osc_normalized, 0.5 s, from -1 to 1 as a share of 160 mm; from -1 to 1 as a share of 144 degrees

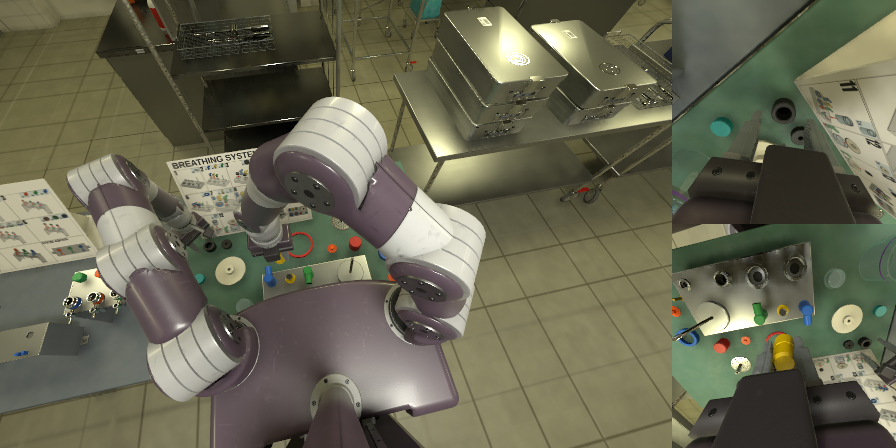R 273 88 253, 0 1 -100, 0 100 1, 28. L 460 370 60, 0 0 -100, 71 -71 0, 60. Base. Camera 5 -11 889, 46 -9 -88, -20 -98 0

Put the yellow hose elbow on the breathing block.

[-0.001, 0.025, -0.646, 0.000, -0.001, 0.003, 0.62, 0.008, 0.004, -0.170, 0.002, -0.004, 0.000, -0.28, 0.000, 0.000, 0.000]
